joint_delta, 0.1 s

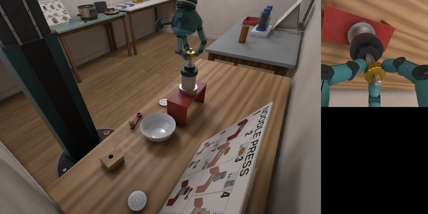R joints -25 55 32 -19 -102 -53, 591 231 281, 8 27 -96, 23 93 28, 27, tips 0 -22 152, 19 11 152, -19 11 152. Torso joints 839. Base. Camera 828 -334 526, -43 64 -64, 85 53 -5

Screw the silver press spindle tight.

R502499504589430774485t500514494i481489490m518490490 B500500500
